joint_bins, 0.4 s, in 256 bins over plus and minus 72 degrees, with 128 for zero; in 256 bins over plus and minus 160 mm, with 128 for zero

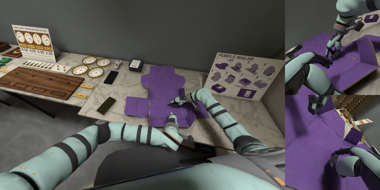R joints 8 44 -7 92 100 -79 -38, 412 -321 5, 4 5 -100, 47 88 7, 0, tips 27 65 79, 24 92 102, 5 34 54. L joints 54 -9 -87 90 26 -96 136, 273 -246 63, 8 -39 -92, -97 19 -16, 81, tips 13 6 104, 18 -87 105, 4 -87 105. Torso joints 294. Base. Head -10 49. Camera 101 -14 615, 59 -11 -80, -17 -99 1

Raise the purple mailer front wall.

128 128 128 128 128 128 128 0 128 128 128 128 127 128 128 128 128 126 127 124 123 124 133 129 221 128 128 128 128 130 128 128 130 128 128 128 128 128 128 128
